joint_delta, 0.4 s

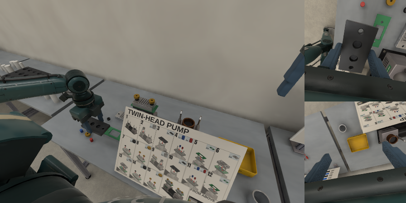R joints 135 35 -104 99 -52 97 -118, 393 -136 477, 0 0 -100, 0 100 0, 110. L joints 86 96 -98 123 84 -80 -60, 304 421 185, -1 0 -100, 100 5 -1, 56. Torso joints 456. Base. Head 29 40. Camera 104 41 613, 67 37 -64, 48 -88 0

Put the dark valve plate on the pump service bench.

L382429412426404688534490 B500500500
